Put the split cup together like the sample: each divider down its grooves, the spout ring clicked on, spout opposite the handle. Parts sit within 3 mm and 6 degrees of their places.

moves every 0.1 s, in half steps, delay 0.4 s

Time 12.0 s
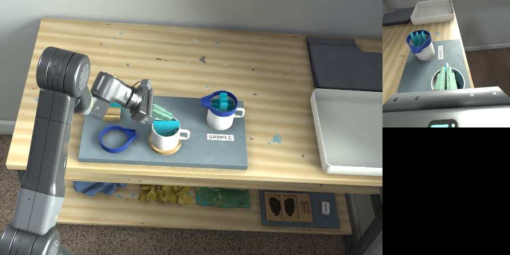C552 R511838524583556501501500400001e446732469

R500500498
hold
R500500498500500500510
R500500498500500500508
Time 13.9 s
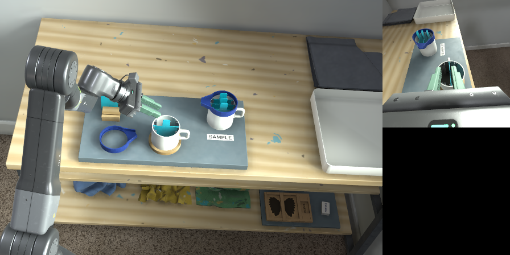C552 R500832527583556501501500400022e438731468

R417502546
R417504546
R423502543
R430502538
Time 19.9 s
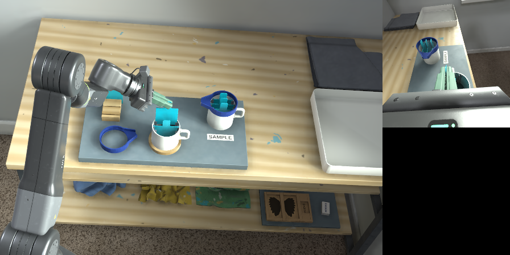C552 R510829529584555501502500400001e444731468

R499512496
hold
hold
hold
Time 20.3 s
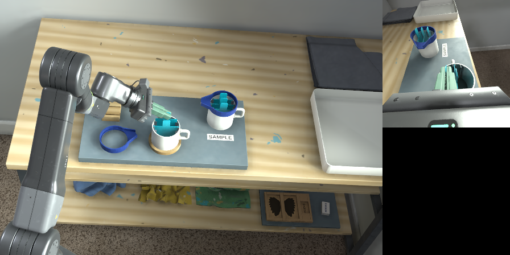C552 R511842529584554501502500400001e446738475

R500498498500500500510
R500498498500500500508
hold
hold
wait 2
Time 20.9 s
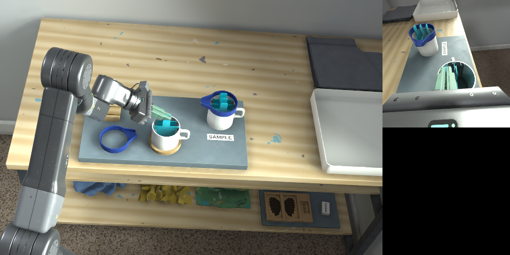C552 R510843529584555502502500400001e446739475

R496488499
R488468498
R474452502500500500513
R459444510
R442456522
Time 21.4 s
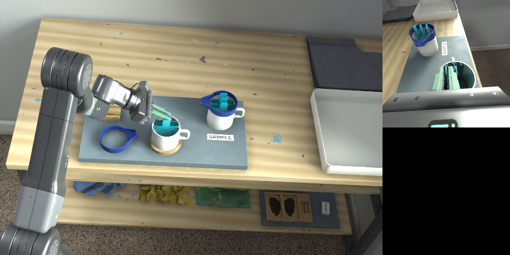C552 R510843529584555502502500400009e446739475

R426480538
R420498549
R418502553
R416502552
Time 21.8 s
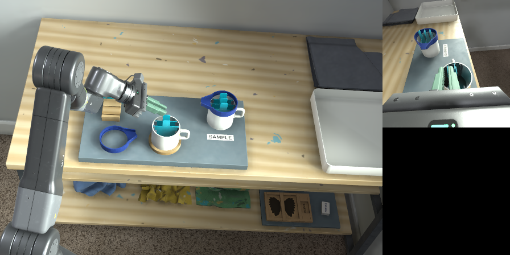C552 R505834530584555502502500400015e442734471

R416504550
R418502551
R420502551
R422502549
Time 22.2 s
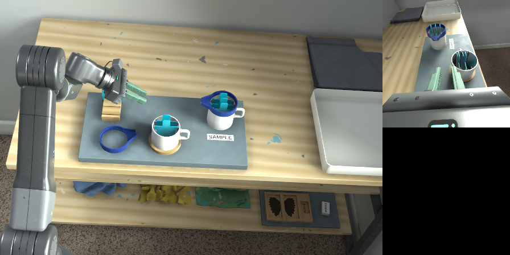C552 R488832541584555501502500400022e431737475

R426502546
R439502539
R457502526
R478500513
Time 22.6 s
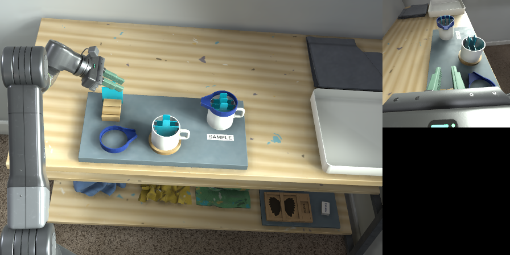C552 R469833552584554501502499400022e420744481

R492498503
hold
hold
R516510498
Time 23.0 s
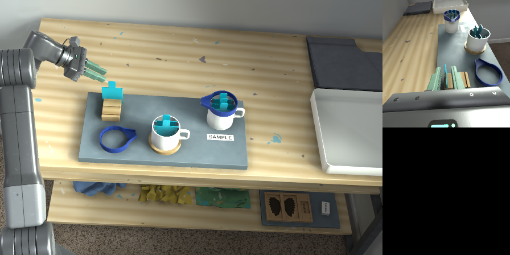C552 R455834561584554501502500400022e412751485

R528524498
R536534497
R538536497
R532530496502502500500
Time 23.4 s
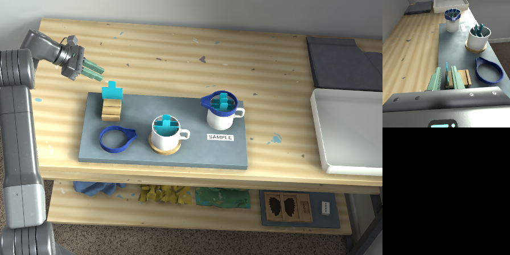C552 R454834562584554502502500400022e411752485

R524522497
R512510498
hold
R502498498
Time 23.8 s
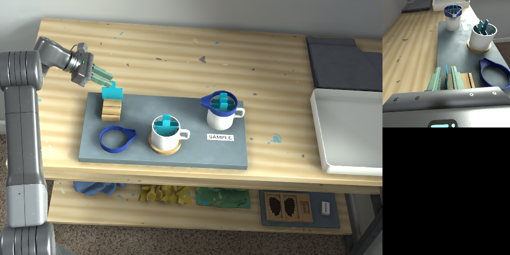C552 R462842562584554501502500400022e415755488

R502498498500500500478
hold
hold
hold
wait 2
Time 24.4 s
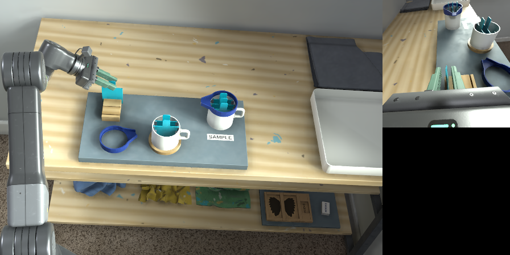C552 R464844562584554501501500400022e416757489

hold
hold
R499486496
R499464496
R501438496
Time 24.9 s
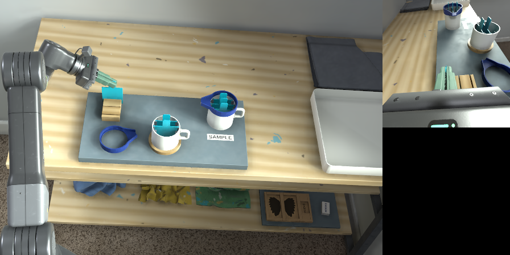C552 R464844562584554501501500400001e416757489

R501418496
R508408487
R522412469
R537432447
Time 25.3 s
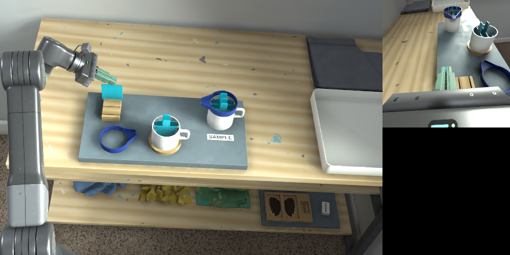C552 R464839562584554501501500400001e416755488

R549462429
R555486418
R557498416500500500500
R557502416
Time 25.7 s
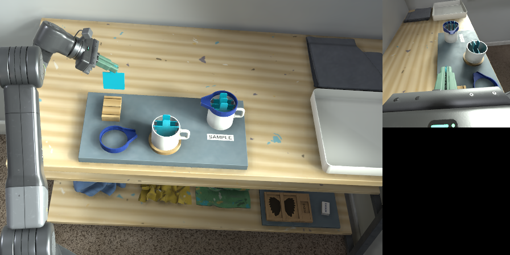C552 R467821558584554501501500400001e418743480

R557504416
R555504418500500500500
R552502422
R543502434
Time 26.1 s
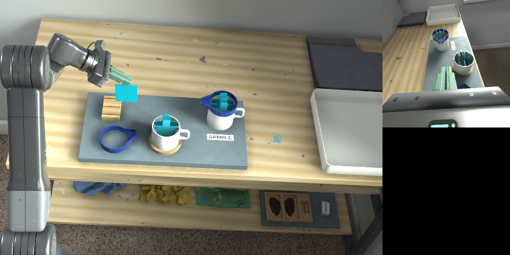C552 R480818540584554501501500400001e425731469

R530502454
R517500474
R506498487
R501498496
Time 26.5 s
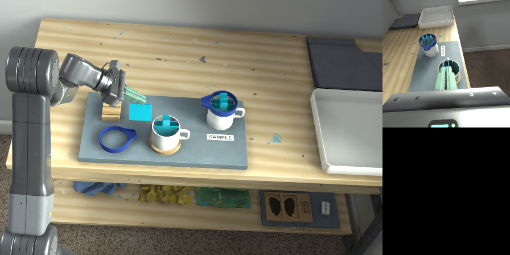C552 R491819523584554502502500400001e432723460

hold
hold
R524498499
R550498499
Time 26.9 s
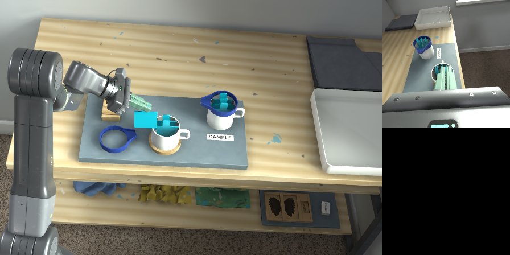C552 R495819518584554501502500400001e434721456

R566498497500498500500
R566500497
R548510498
R526522498
R510528499
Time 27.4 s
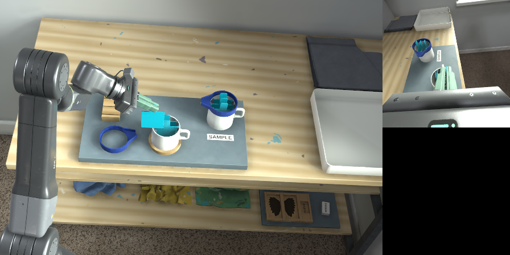C552 R502819518584554501502500400001e437721457

R502534500
R498546498
R498560498
R500564498
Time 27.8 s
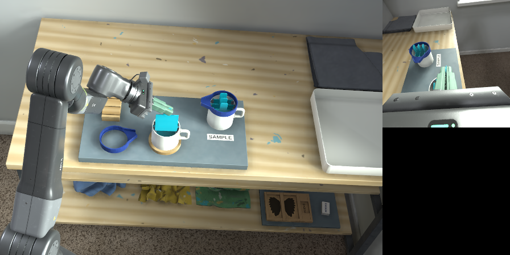C552 R511823518584554502502500400001e444723458

R501560496
R499544496
R500528498
R500512498
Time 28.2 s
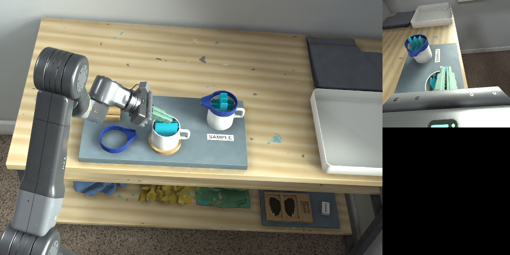C552 R511834519584554502502500400001e446729465

hold
hold
R500498498500500500510
R500498498500500500508
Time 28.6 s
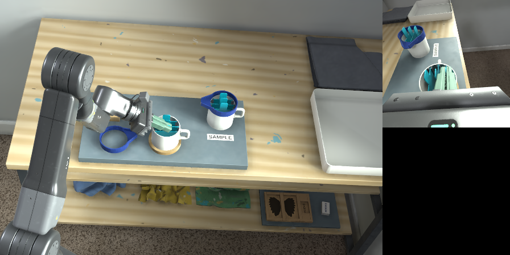C552 R511843518584554502502500400001e448735471

hold
hold
R494488499
R486468498
R473454498499498504540
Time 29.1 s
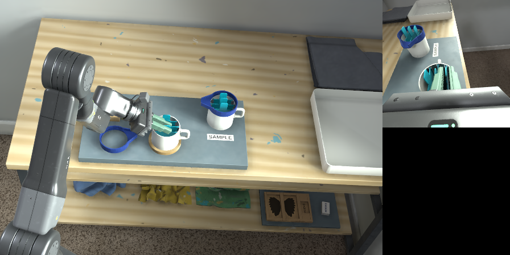C552 R511843518584554502502500400011e448735471

R462448499498496512540
R450458501495492525540
R440478502491488540540
R432496505490484548540
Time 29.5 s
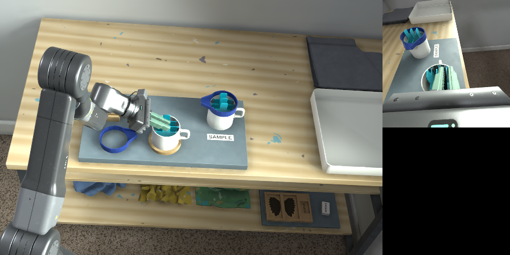C552 R509839518584555502503500400009e447733469

R430502505491484550540
R430504503489484550540
R430510503489482550538
R430520503489482552500
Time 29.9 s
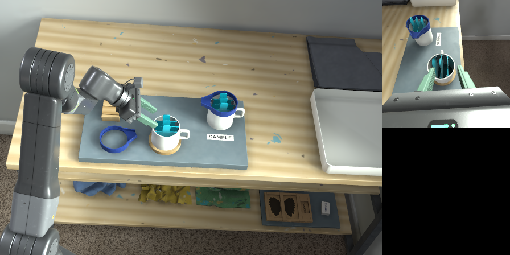C552 R497832519569573505511496401049e440723459

R430534501489484552500
R437550500492486545500
R452566500493488535500
R467564498493492525500
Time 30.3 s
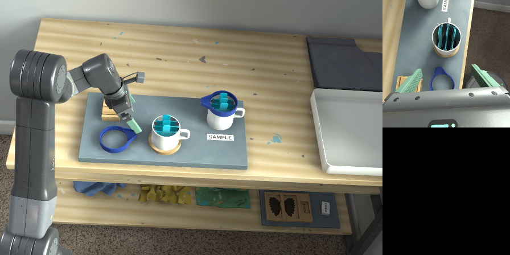C552 R482834521536593505525495403110e437719453

R480546499496496517500
R487524496499498508500
R495510497501498504500
hold
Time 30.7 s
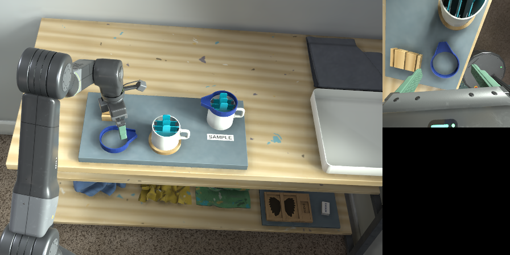C552 R469846521506600501536499407110e439723458

R502498498500500500500
hold
R500510498
R500532500500502500500
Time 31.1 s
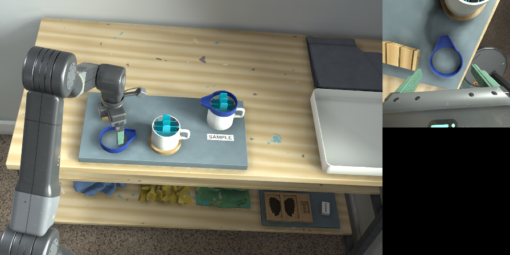C552 R467851521500600500538500407110e440726462

R502548500500504500500
R502552498500504500500
R499546496
R500538498
R500526498
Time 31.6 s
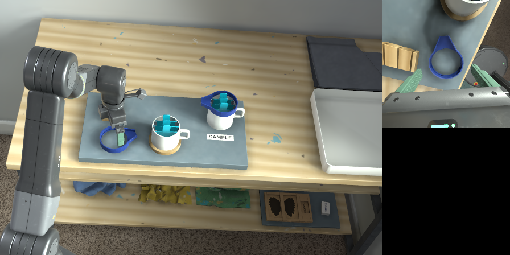C552 R467855521500600500537500407110e441728464

hold
hold
hold
R500498498500500500460
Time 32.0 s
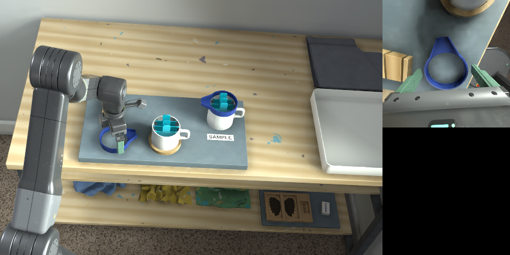C552 R467865522500600500536500407110e442733471

R500500498500500500460
R502500498500500500460
hold
R500498498500500500460
R500498498500500500490
R500484498500502500490
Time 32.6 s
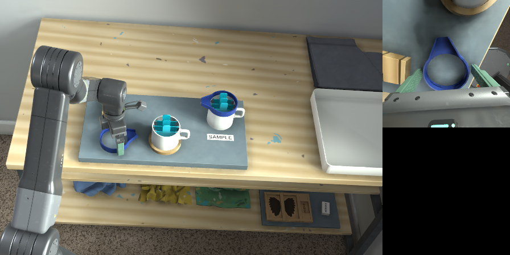C552 R467867521500600500536500407110e442734471

R500462498502504500490
R500444498502518500500
R500438498500544500500
R500436500500568500500
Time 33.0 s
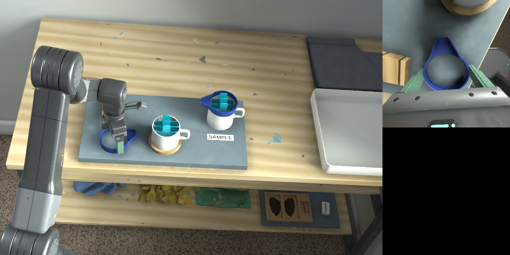C552 R468867521500600500536500407096e442734471

R500432498500582500500
R502432498500588500500
R504436499500588500500
R510444499500588500500
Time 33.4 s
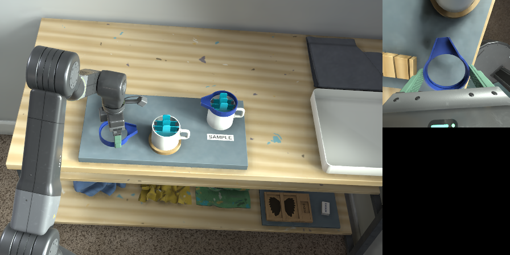C552 R468856521500600500519500402096e441728465

R518454498500590500500
R526466500500590502500
R536478501500588502500
R544486500500588500500
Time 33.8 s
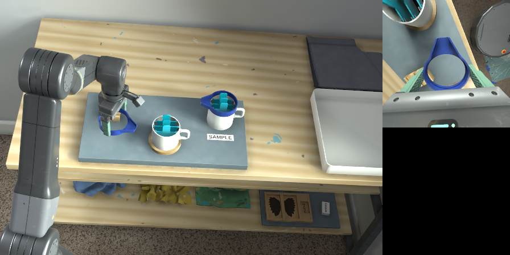C552 R468842522501600500455501411096e440722457

R550494499500590500500
R553500501500590500500
R555502501500588500500
R557502500500588498500
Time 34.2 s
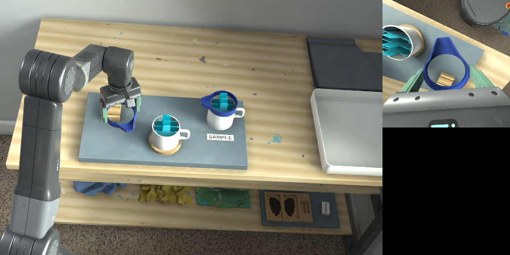C552 R474834522500600500409500459096e442720454

R555502501500590498500
R555502501502590500500
R555500503502588500500
R555502501500586500500
